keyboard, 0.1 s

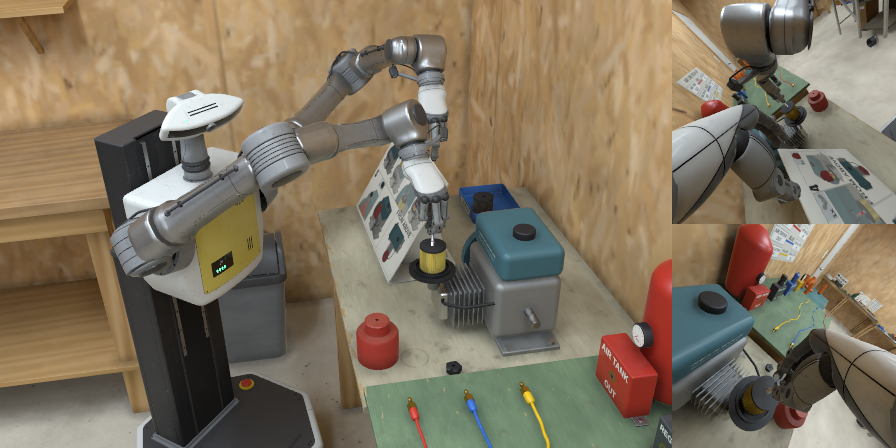R 167 783 1330, 0 100 0, 31 0 -95, 7, tips 16 37 134, 26 59 135, 7 59 135, -11 46 60. L 182 717 1585, 0 100 0, -4 0 100, 66, tips 12 -10 134, 25 -92 136, 7 -92 135, -11 -43 71. Base. Camera 1045, -3 50 87, 100 5 0

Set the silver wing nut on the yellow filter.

R> f2 x7 thumb 0 1 0
